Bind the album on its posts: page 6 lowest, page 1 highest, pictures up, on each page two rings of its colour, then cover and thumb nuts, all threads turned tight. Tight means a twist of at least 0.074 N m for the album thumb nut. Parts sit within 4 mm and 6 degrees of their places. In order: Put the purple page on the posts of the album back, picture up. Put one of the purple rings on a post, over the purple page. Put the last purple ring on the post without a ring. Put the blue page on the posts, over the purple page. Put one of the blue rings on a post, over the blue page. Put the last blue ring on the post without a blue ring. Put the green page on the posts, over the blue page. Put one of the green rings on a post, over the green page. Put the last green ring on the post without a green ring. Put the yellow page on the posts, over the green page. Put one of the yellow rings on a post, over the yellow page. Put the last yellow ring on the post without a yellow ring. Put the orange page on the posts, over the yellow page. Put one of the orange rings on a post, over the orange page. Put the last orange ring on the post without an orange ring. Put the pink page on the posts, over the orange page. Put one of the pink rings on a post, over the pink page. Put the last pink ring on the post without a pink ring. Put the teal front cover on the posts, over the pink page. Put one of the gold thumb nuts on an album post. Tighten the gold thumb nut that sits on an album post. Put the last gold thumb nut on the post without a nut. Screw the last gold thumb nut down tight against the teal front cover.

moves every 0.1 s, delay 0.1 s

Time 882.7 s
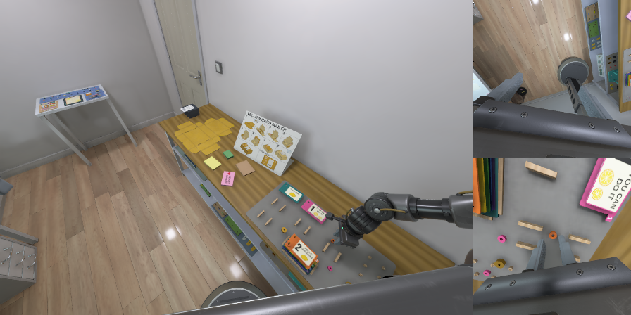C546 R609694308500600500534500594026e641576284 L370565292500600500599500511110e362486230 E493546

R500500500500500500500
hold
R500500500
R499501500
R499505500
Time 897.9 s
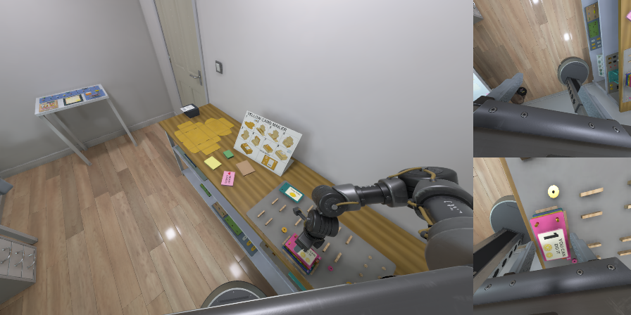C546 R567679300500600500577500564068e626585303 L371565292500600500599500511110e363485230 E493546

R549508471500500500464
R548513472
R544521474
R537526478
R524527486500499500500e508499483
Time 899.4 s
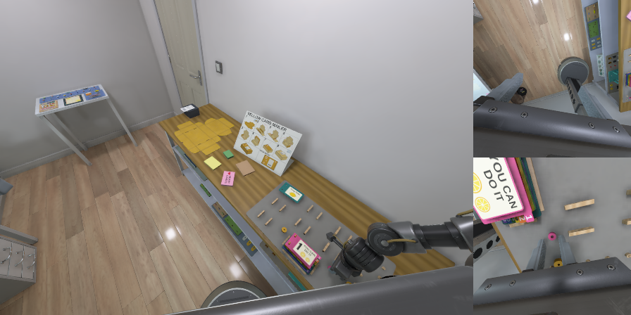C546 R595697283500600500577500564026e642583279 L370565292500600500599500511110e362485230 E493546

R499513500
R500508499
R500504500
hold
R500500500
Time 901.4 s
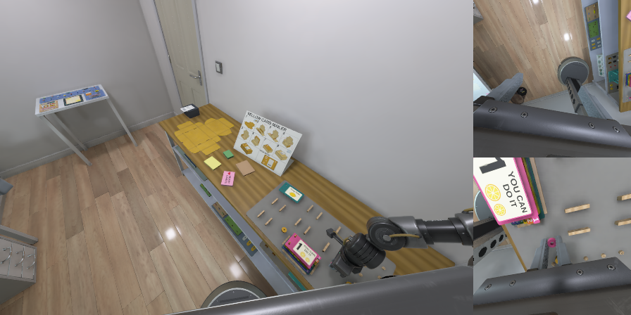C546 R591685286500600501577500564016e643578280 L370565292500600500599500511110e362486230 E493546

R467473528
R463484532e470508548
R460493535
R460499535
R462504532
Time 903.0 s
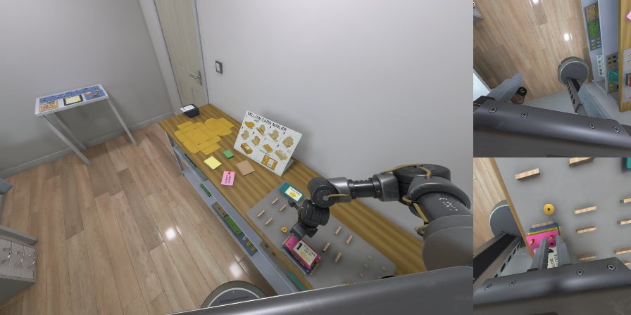C546 R562683311500600500576500564016e618587310 L370564292500600500599500511110e362485230 E493546

R500504500
R500504500
R500503500
R500504500
R500504500
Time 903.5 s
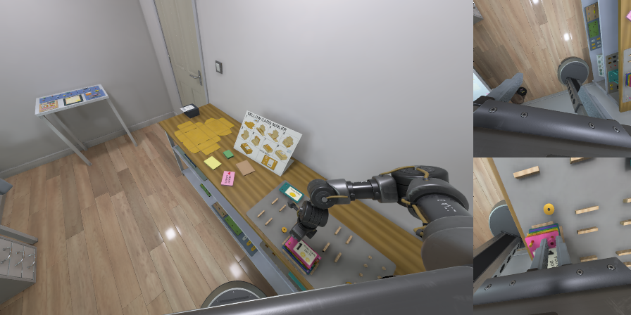C546 R562685311500600500576500564016e617588310 L370564292500600500599500511110e362485230 E493546

R500505500
R500505500
R500505500
R500505500
R500505500
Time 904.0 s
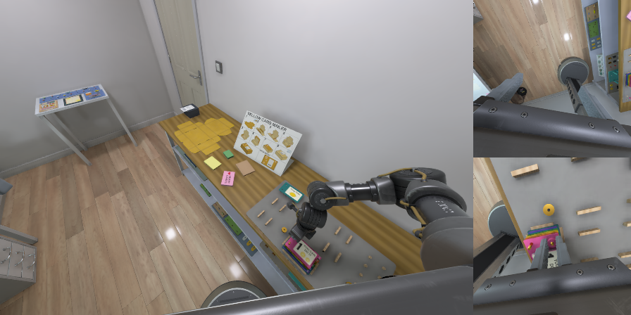C546 R562687311500600500576500564016e617590309 L370564292500600500599500511110e362485230 E493546

R500505500
hold
R500501500500500500510
R500500500500500500507
hold
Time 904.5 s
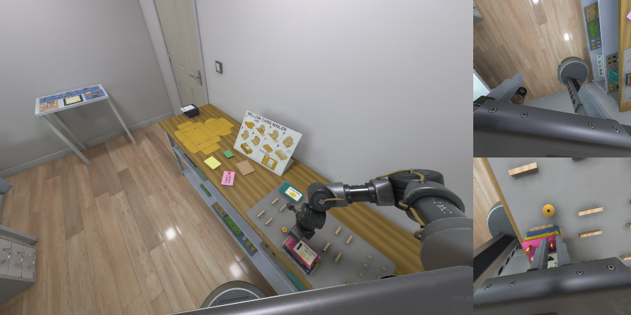C546 R562689311500600500576500564018e617591309 L370564292500600500599500511110e362485230 E493546

hold
hold
hold
hold
hold
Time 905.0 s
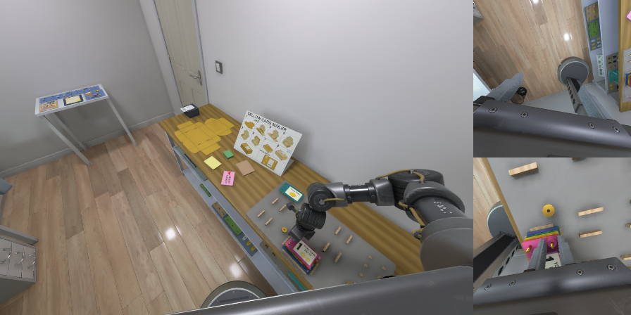C546 R562689311500600500576500564023e617591309 L370564292500600500599500511110e362485230 E493546

hold
R500488500
R501475498
R506468493500499500500
R512470486500498500503
R521480474500496500500e521485486
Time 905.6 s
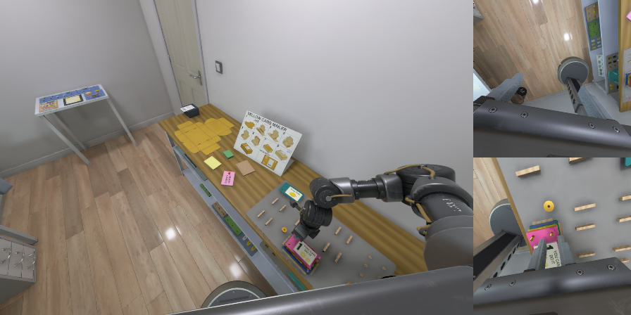C546 R565676307500600500575500566023e621584308 L371565292500600500599500511110e362485230 E493546

R529493462500494500500e528490475
R534503456500493500500
R536508455500493500500
R536510455500492500500
R535511455500492500500
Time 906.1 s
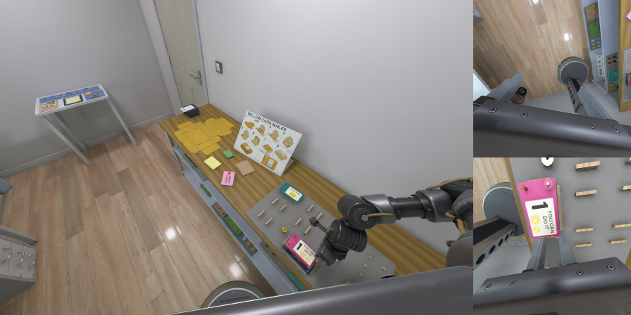C546 R581678286500600500567500574026e637581289 L370564292500600500599500511110e362485230 E493546

R534511455499492500500
R534511456500492500500
R535512456500492500500
R535513457500492500500
R533515460500493501500
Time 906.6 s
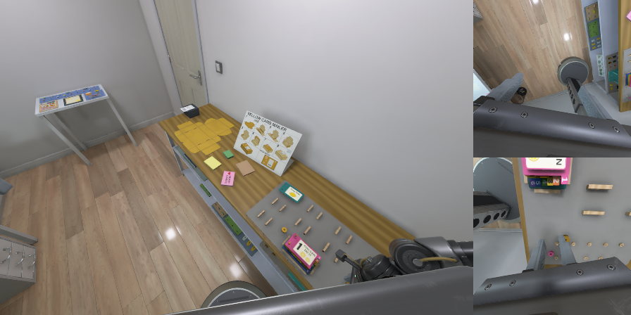C546 R599685263501600499556500583026e649572265 L370565292500600500599500511110e362485230 E493546

R529518465501494501500
R521520474501496500500
R512519485500497500500
R504512494
hold
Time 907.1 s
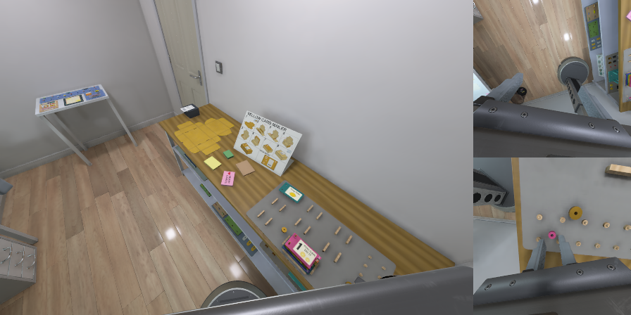C546 R608694251500600500550500587026e650574260 L370565292500600500599500511110e362485230 E493546

hold
hold
R500505500
R500511501
R500515501
R500515501e495513507
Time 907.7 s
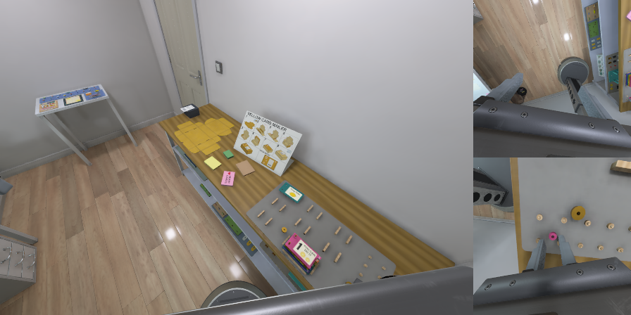C546 R608697251500600500550500587026e649577261 L370565292500600500599500511110e362485230 E493546

R500513500
R500509500
R500504499
hold
hold
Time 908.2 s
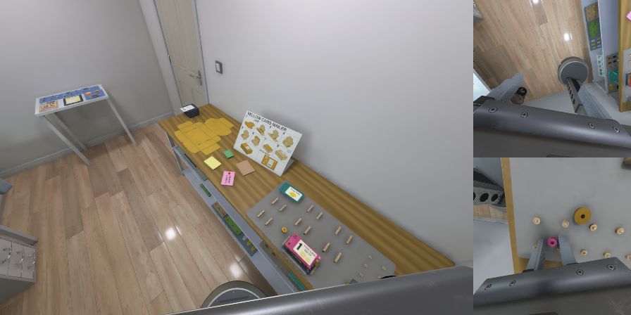C546 R608701251500600500550500587026e648581263 L370564292500600500599500511110e362485230 E493546

R500500501501500500486
hold
R500500500500500500500
hold
hold
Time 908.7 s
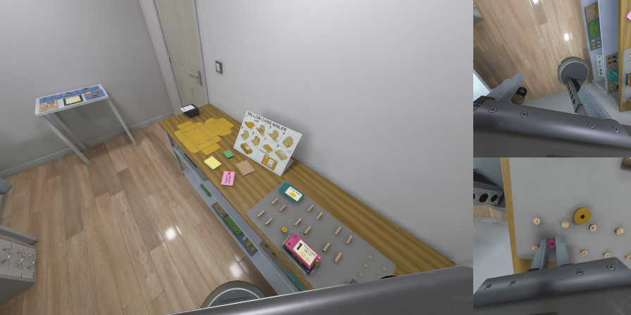C546 R608702251500600500550500587014e648581263 L370564292500600500599500511110e362485230 E493546

hold
R500500500500500500497
R500500500500500500497
R500500500500500500497
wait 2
R498491501
R494481505500501500500
R485476514500503500500
R475476524500504500500
R467480531500505500500
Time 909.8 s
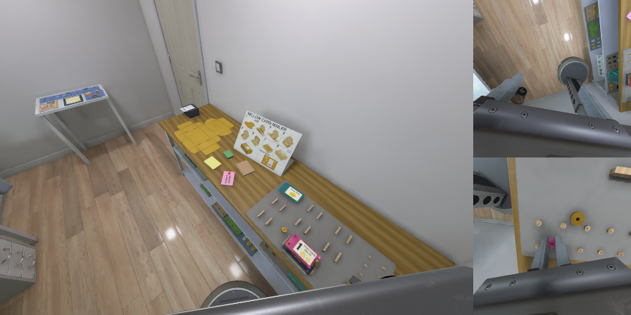C546 R604694255500600500552500585014e649576264 L370564292500600500599500511110e362485230 E493546

R463484534500506500500
R462487536499507500500
R463488536499507500500
R463488536500508500500e472519548
R462488535500508500500e466517554
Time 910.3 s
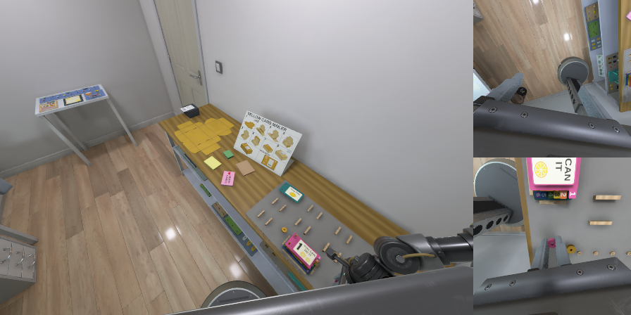C546 R585686273500600500562500579014e640584281 L370564292500600500599500511110e362485230 E493546

R463488535500508499500e461513557
R463489535499508499500
R462489536499508499500
R463491535500507499500
R464495534500506500500
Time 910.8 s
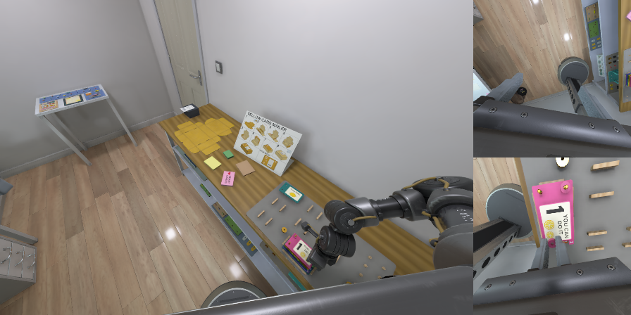C546 R565680292500600500572500569014e620588307 L370565292500600500599500511110e362485230 E493546

R468500530500505500500
R477506521
R487511512500502500500
R495509504
R499503501
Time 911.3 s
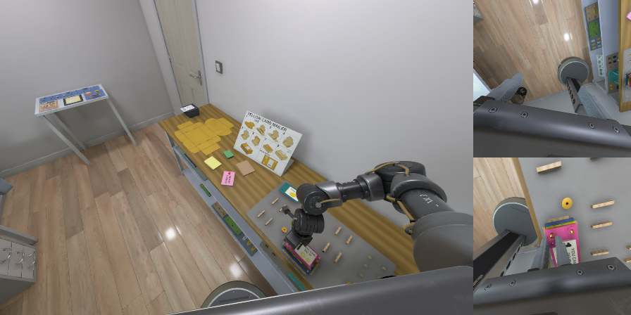C546 R553682304500600500577500564014e609591315 L371565292500600500599500511110e362485230 E493546

hold
hold
hold
R500502500
R501504499
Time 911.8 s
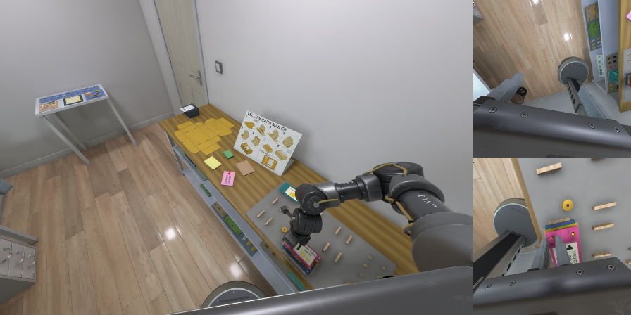C546 R553683304500600500576500564014e609591315 L370565292500600500599500511110e362485230 E493546

R501504499
R501503500
R500503500
R500504500
R500504500
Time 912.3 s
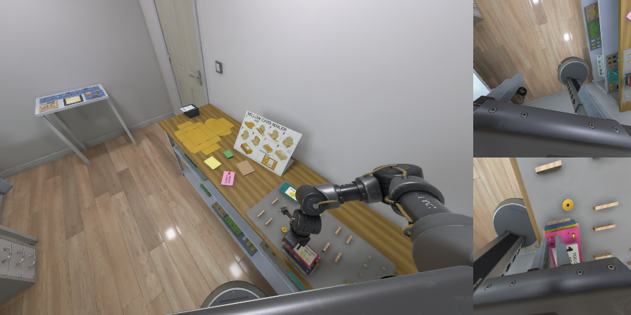C546 R553685304500600500576500564014e609592314 L370565292500600500599500511110e362486230 E493546

R500505500
R500505500
R500505499
R500505500
R500505500
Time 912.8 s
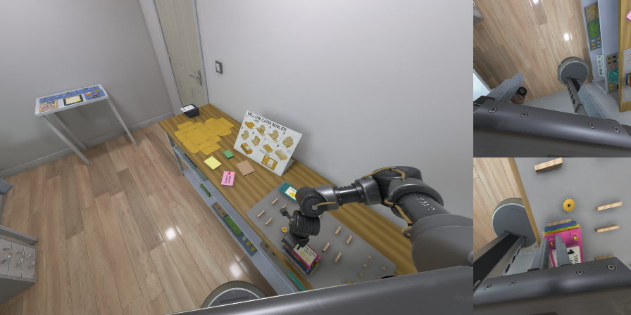C546 R553687304500600500577500564014e609593313 L370565292500600500599500511110e362486230 E493546

R500505500
R500504500
R500503500
R500502500500500500507
hold
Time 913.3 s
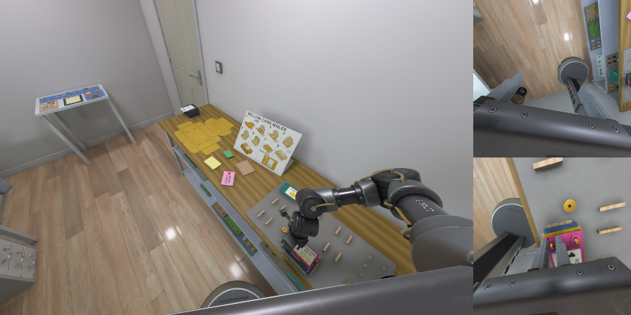C546 R553689304500600500577500564018e609595313 L370565292500600500599500511110e362485230 E493546

hold
hold
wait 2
R500487500
R500474501
R502468508
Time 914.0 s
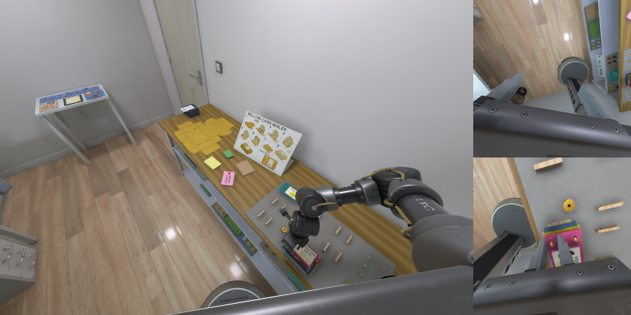C546 R553684304500600500576500564021e609592314 L370565292500600500599500511110e362485230 E493546

R505471517500500500540e505474510
R509480533500499500540
R511492546500498500540
R514502552500498500540
R515507555500499500540
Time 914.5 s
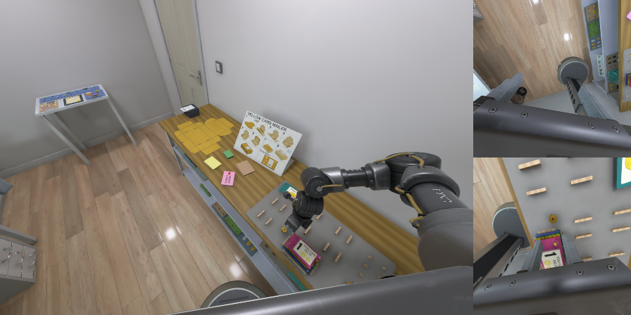C546 R558676322500600500575500566053e613581317 L370565292500600500599500511110e362485230 E493546

R514510555500499500535
R513511554500498500500
R513511554500498500500
R514510554501498500500
R514511554501498500500
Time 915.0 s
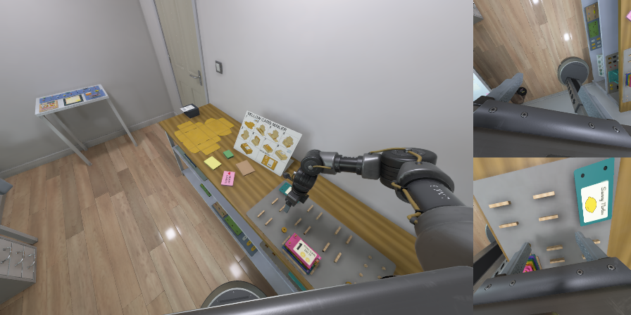C546 R566682351500600499573501568088e608581320 L370565292500600500599500511110e362485230 E493546

R514513553501498499500
R513516550
R512519546501499500500
R508521532501499500500
R505519519
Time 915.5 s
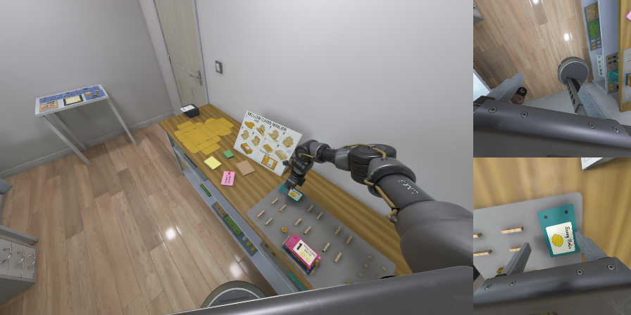C546 R572690375499600500571501570088e589586327 L370565292500600500599500511110e362485230 E493546

R503513507
R501505502
hold
hold
R500507500
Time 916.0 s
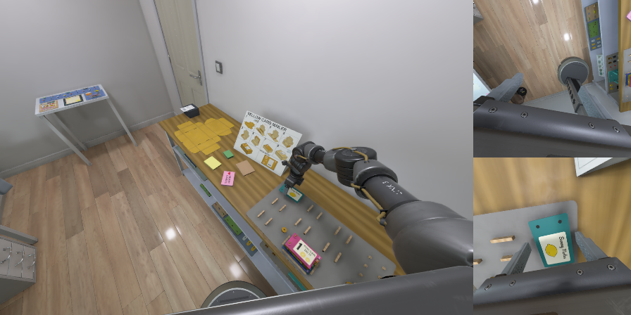C546 R573694377500600500571500570088e585588328 L370564292500600500599500511110e362485230 E493546

R500513500
R499514499
R499510500500499500500
R500506500
hold
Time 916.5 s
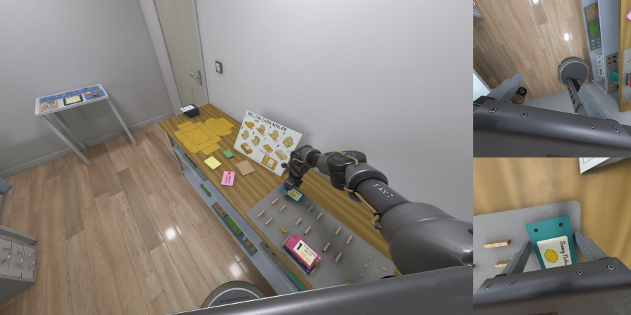C546 R572699377500600500571500571088e579592327 L370565292500600500599500511110e362485230 E493546

hold
R501500500500500500488
hold
hold
R500500500500500500497
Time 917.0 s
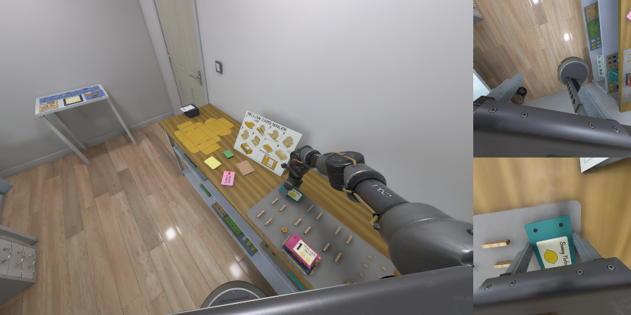C546 R573699377500600500571500571077e579593327 L370565292500600500599500511110e362485230 E493546

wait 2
R499491495500501500496
R498482489500501500509
R498477477
R496477464e548480490
R495479454499501500500
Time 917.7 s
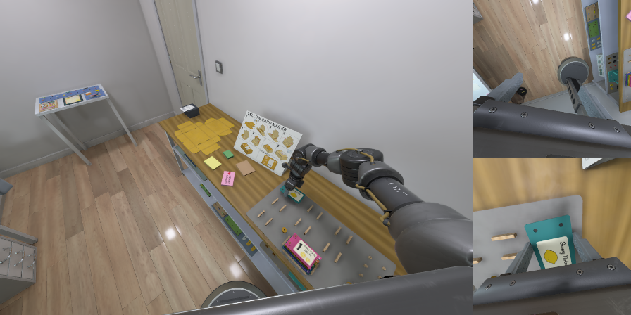C546 R572692370500600501571499570077e597585324 L370565292500600500599500511110e362485230 E493546

R493483449499502500500
R493486448
R493487447499502501500
R494488448499502501500
R494488448499502500500
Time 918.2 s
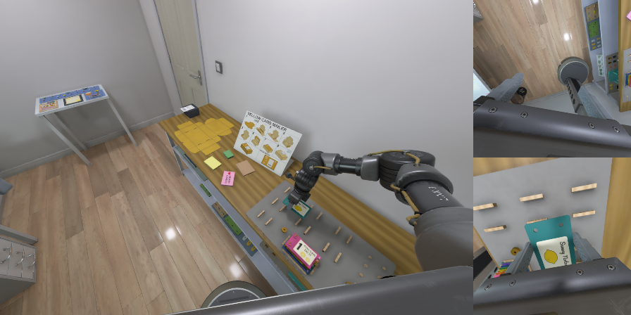C546 R568683344500600501574500568077e614582316 L370565292500600500599500511110e362485230 E493546

R493488446
R493488447500502500500
R493490448
R493493448499501500500e505503495
R494500452499501500500
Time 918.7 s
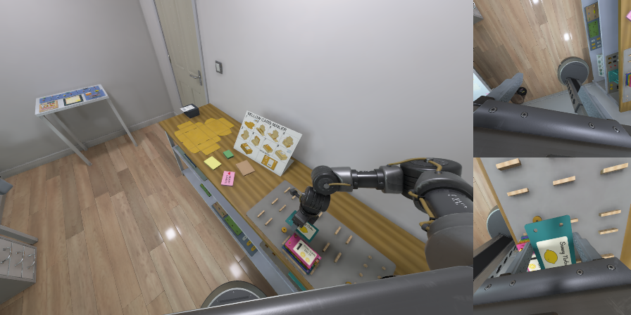C546 R565678316500600501575499566077e620583310 L370565292500600500599500511110e362485230 E493546

R495508459499501500500
R497515473
R499516487
R500511496
hold
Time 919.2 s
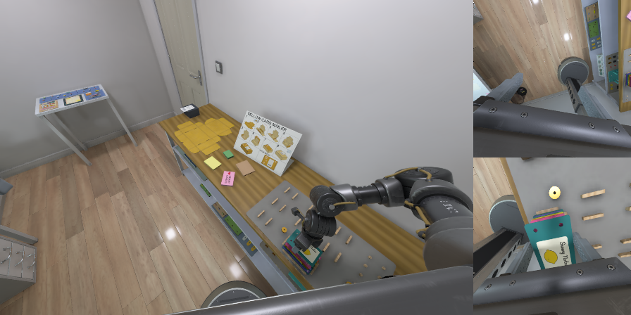C546 R563683301500600500576500565077e619589308 L370565292500600500599500511110e362485230 E493546

hold
hold
R500500500
R500502500
R500504500
R500504500
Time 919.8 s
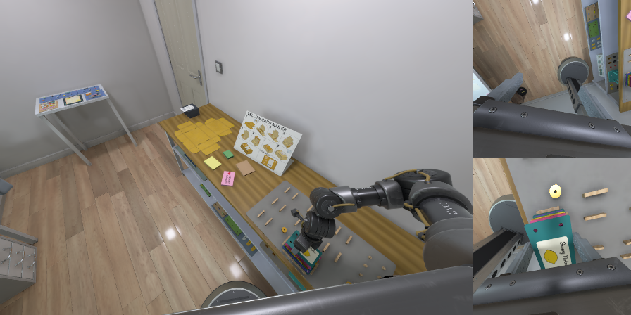C546 R563684301500600500576500565077e619590308 L370565292500600500599500511110e362485230 E493546

R500504500
R500503500
R500503500
R500504500
R500504500
